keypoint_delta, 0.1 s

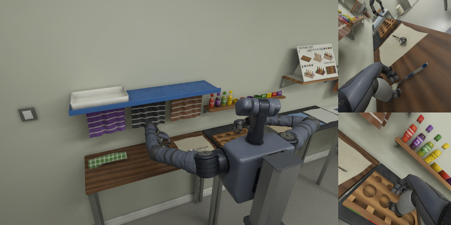R 497 838 1328, -6 98 16, -38 -17 91, 26, tips 16 27 125, 21 67 126, 5 67 125, -13 68 121, -27 70 109. L -47 933 1283, -4 99 11, -94 0 -34, 24, tips 15 -27 124, 23 -66 125, 6 -66 125, -9 -40 66, -21 -39 60. Base. Camera 1816, 0 45 89, 100 1 0

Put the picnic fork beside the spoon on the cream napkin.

R500500500t500500500i500500500m500500500r500500500l500500500 L504501498506500499498500495t500499500i500500500r500500499l500500500 B500500500
